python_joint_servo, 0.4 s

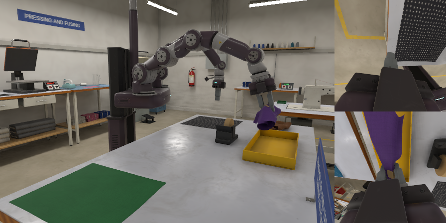R joints 19 59 -6 60 1 51 88, 640 -388 1026, 27 -8 -96, -91 29 -29, 25. L joints 12 26 20 95 11 44 -46, 450 239 984, -4 -14 -99, -43 -89 14, 0. Torso joints 741. Base. Camera 419 -1377 1195, -19 96 -19, 98 19 0
right.servo_j([0.336, 1.029, -0.104, 1.042, 0.019, 0.884, 1.528])
right.gripper.move(0.025)
left.servo_j([0.203, 0.449, 0.343, 1.664, 0.186, 0.760, -0.796])
left.gripper.move(0.000)
torso.move(0.741)
base.move(0.000, 0.000, 0.000)

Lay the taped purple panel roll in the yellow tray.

right.servo_j([0.328, 1.161, -0.092, 0.935, -0.008, 0.830, 1.603])
right.gripper.move(0.022)
